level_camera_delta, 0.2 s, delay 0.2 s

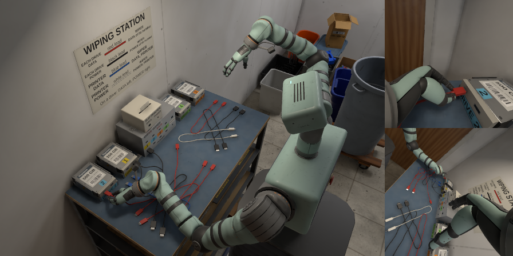R 183 768 1092, -9 98 15, -85 0 -53, 81, tips 13 -10 103, 18 89 104, 3 90 105. L -331 1089 682, -74 54 40, 47 0 88, 0, tips 9 -30 103, 14 -48 105, 6 -37 56. Base. Camera 1132, 0 71 70, 100 0 0

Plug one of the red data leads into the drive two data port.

R498501501500500500500t500500500 L497500500500500500501t506485495i503516493m500500497 B500500500
